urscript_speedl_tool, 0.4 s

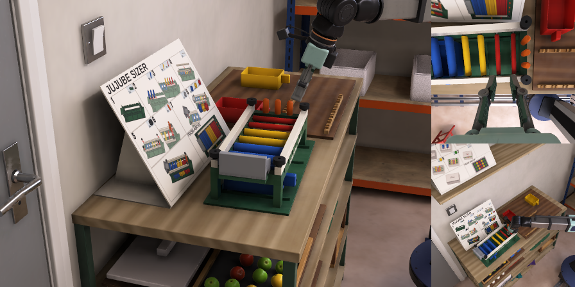R 201 506 1445, -32 94 9, 29 0 96, 28. Base. Camera 1526, 0 41 91, 100 1 0

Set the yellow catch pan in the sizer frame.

speedl(in_tool([0.049, 0.232, 0.026, -0.01, 0.01, 0.01]), a=5)
rq_move(182)
set_base([0.000, 0.000, 0.000])
